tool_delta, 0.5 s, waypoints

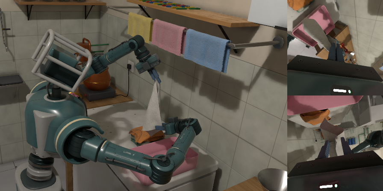R 137 694 1274, -59 41 69, -76 1 -65, 36. L 105 484 1338, 55 82 -13, 80 -57 -19, 2. Base. Camera 927, 3 39 92, 100 -8 0

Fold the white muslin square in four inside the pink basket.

R499503503500500500482 L500500500500500500499 B500500500
